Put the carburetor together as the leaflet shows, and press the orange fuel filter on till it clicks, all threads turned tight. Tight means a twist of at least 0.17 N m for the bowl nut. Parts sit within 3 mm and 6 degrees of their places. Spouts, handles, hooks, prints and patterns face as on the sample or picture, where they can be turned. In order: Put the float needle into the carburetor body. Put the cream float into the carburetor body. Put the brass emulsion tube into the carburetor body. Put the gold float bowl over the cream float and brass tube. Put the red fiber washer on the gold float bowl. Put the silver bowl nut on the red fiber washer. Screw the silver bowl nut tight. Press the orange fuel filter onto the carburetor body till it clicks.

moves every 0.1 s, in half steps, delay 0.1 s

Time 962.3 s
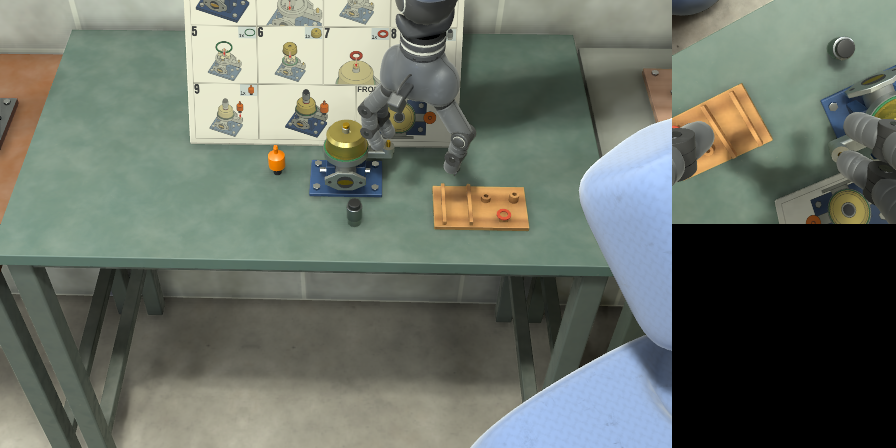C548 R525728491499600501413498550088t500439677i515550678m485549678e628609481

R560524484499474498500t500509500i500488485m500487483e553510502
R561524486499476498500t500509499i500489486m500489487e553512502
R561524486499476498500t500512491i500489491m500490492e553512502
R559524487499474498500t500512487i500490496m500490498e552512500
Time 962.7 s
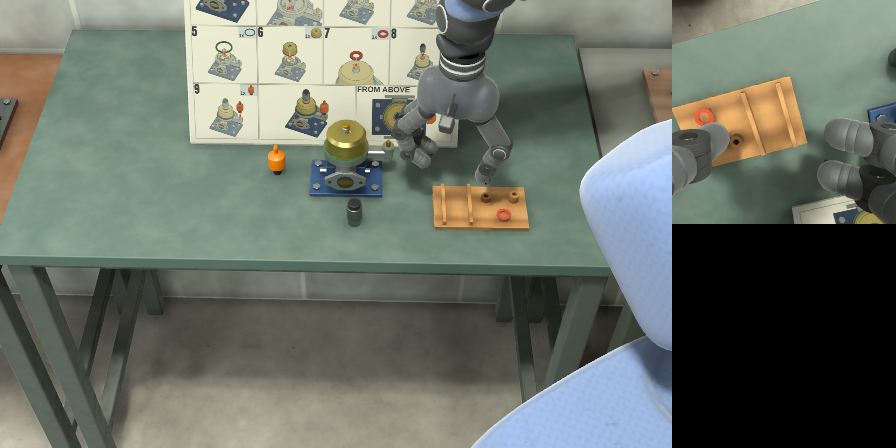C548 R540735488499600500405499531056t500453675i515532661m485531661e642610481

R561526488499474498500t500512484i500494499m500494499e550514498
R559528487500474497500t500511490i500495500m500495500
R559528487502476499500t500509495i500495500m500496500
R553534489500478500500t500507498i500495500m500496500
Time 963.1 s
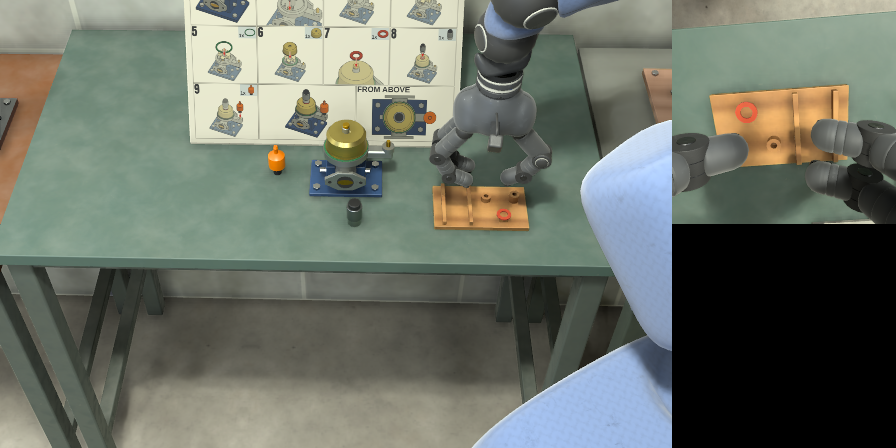C548 R551740486499600500401499514036t500467659i515526660m485525660e650612480

R545546490499482498500t500505500
R529548492500488497500t500506500e512526513
R512542496500494497500t500503500e500522514
R502528496t500504498i500498499m500498499e498516511
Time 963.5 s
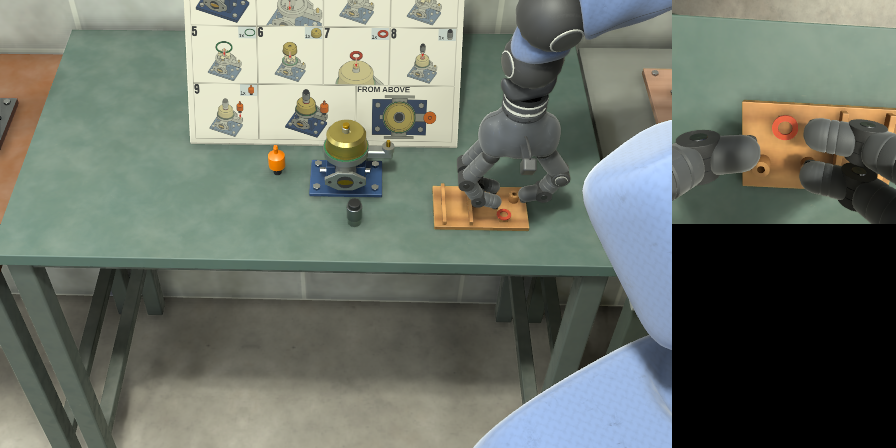C548 R560751484500600500400500503024t500475659i515521660m485522660e657618482

R498512497500500500500t500500499i500499500m500499500
Rt500502499i500498499m500498499
R500496497t500501501i500501500m500501500
hold
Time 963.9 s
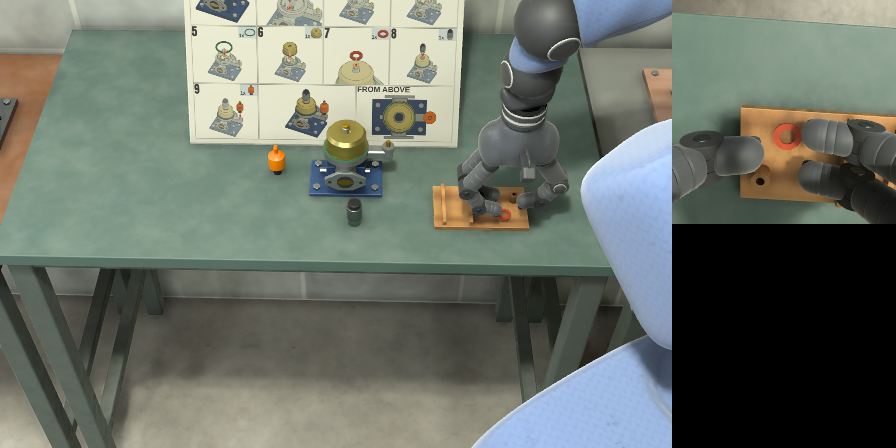C548 R560753484500600500400500503021t500476658i515520659m485520659e657619483

hold
R499508498m500501501
R499518498500498500500
R499520498
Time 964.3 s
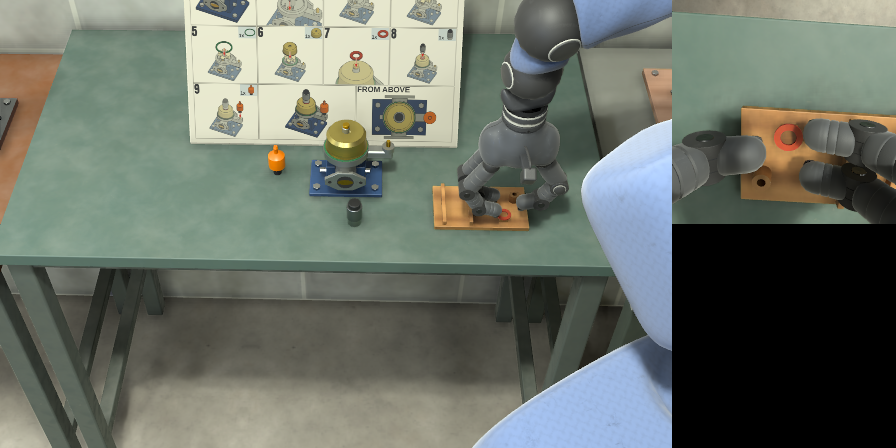C548 R560754484500600500400500502022t500477658i515521660m485522660e656620484

R499516498
R499512498
R498508497
R498504497
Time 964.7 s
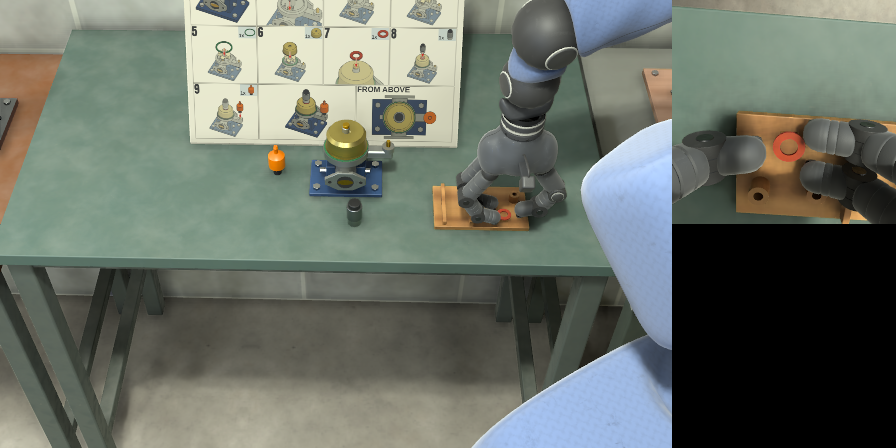C548 R560758484500600500400500502022t500477658i515521660m485522660e656622485

hold
R500498497
hold
Rt500504501i500496501m500495500
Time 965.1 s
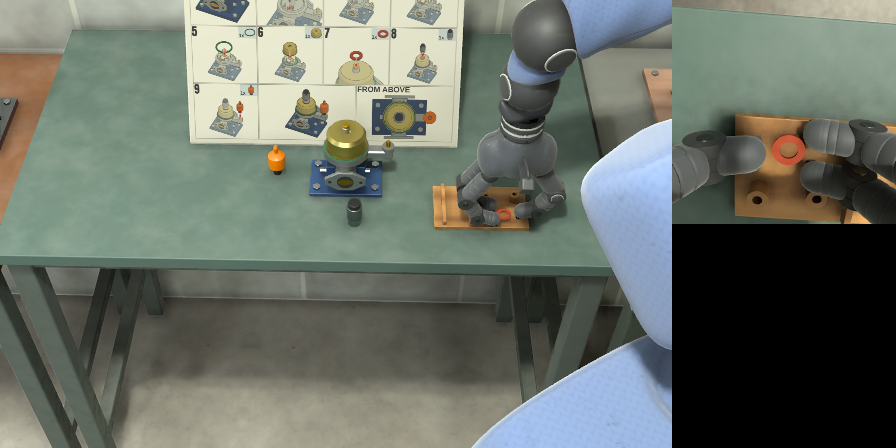C548 R560758484500600500400500502022t500477658i515521660m485522660e656623485

Rt500505501
Rt500505500i500495500m500495500
Rt500504500i500495500m500495500
Rt500503500i500495500m500496500
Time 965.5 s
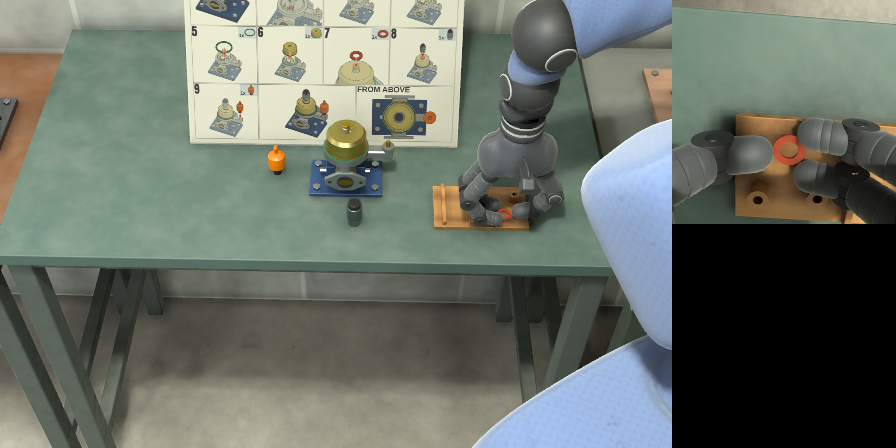C548 R560758484500600500400500502011t500482659i515516660m485516660e656623485

Rt500499500i500499500m500499500
Rt500500498i500499499m500499499
Rt500501498
Rt500503499i500498499m500497499
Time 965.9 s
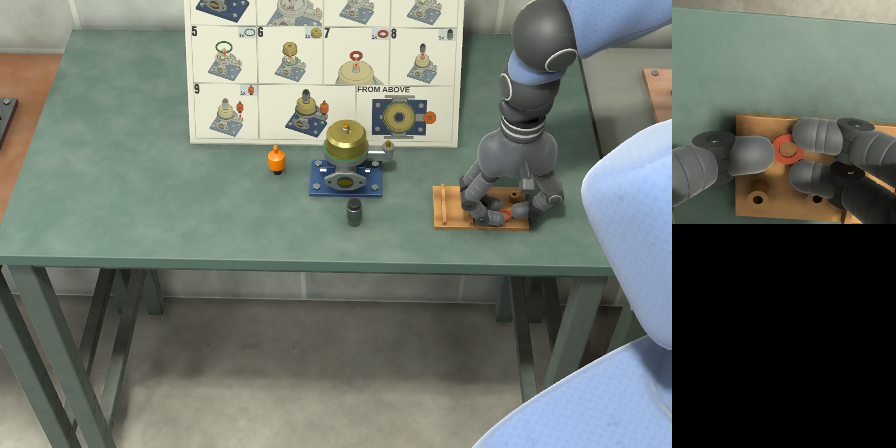C548 R560758484500600500400500502009t500482658i515514660m485514660e656623485

hold
hold
Ri500498500
hold
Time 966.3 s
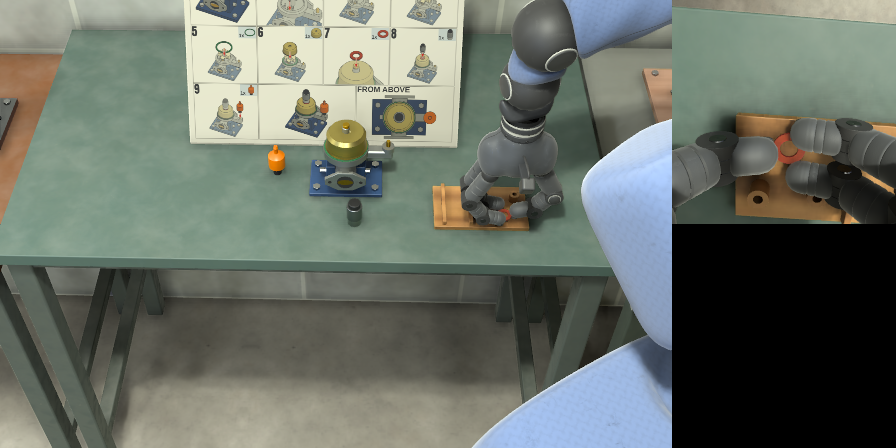C548 R560758484500600500400500502005t500485658i515513659m485512659e656623485

R499498498m500499500
R499492498t500502500
R496484498i500499500
R488464501m500499500e497480490
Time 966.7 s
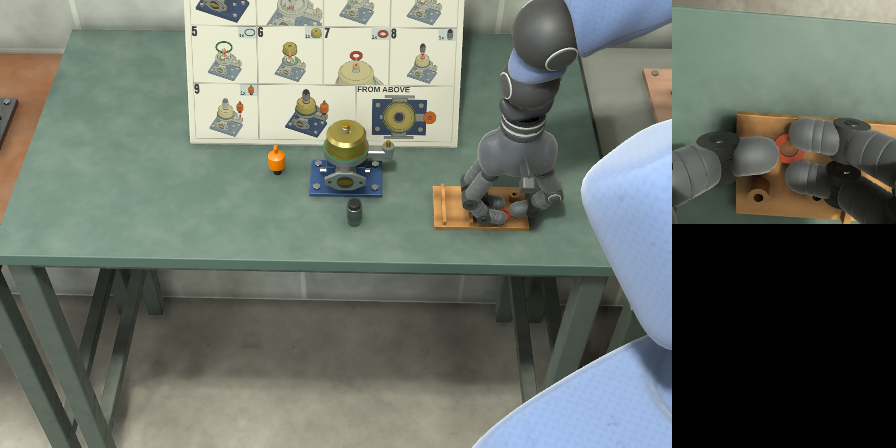C548 R560757484500600500400500502004t500485658i515512660m485512659e656623485

R477448506e490470485
R448442517e465470493
R423450526e440478502
R407454532e422480504
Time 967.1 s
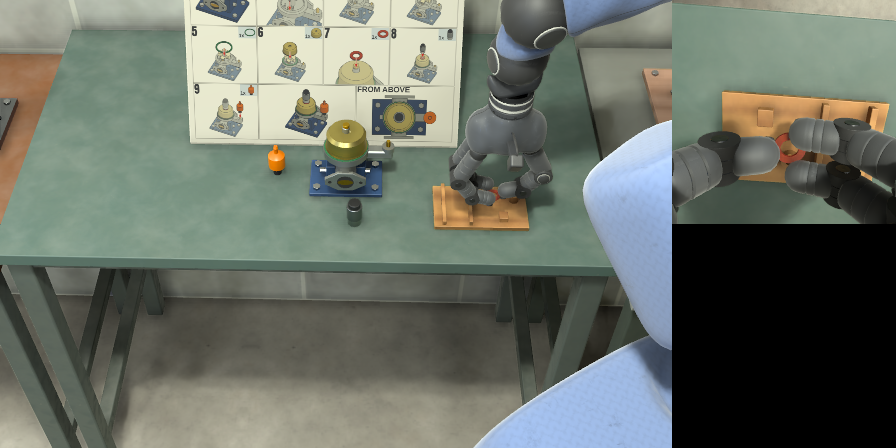C548 R550746488500600500400500502004t500486658i515512660m485512660e648615483

R406460533t500500499i500499500e419486504
R404458534t500499500e420488501
R405460532e418490499
R405460532e417490498
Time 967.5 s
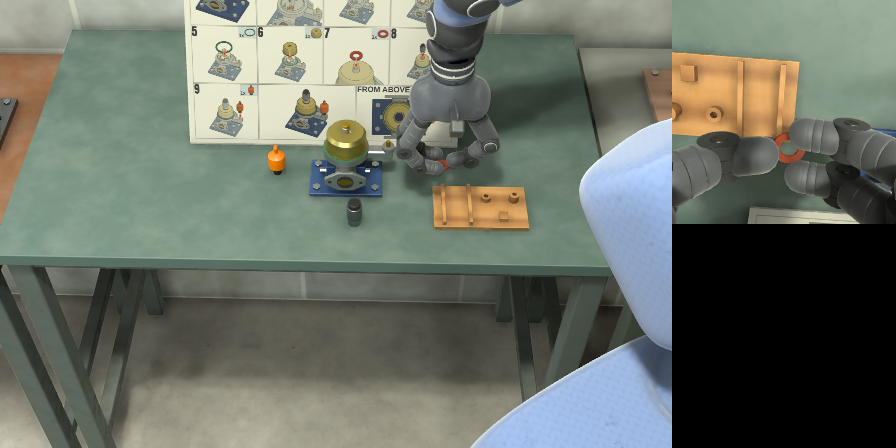C548 R533739495500600499400500502004t500485658i515512660m485511660e635613483

R406460533e417492498
R404460534e415494495
R406462533e415496492
R412466529e420500491
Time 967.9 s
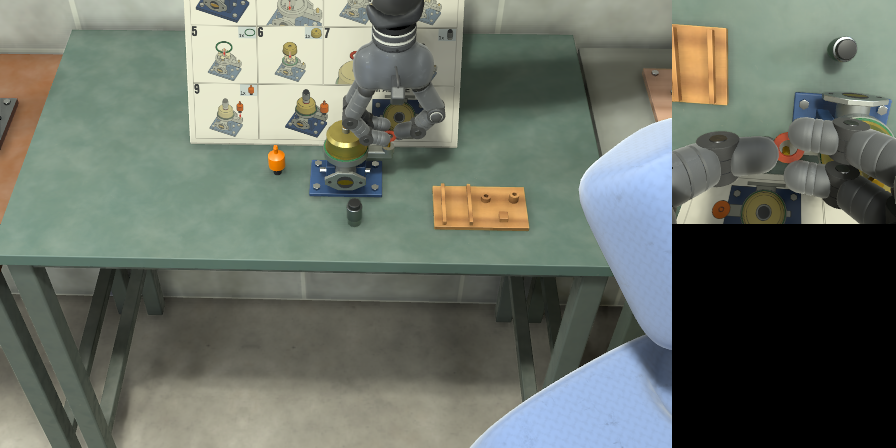C548 R513731503500600499400500502004t500485658i515512660m485511660e617610482

R426474524e431504493
R450494516e452510498
R474510509
R490512503
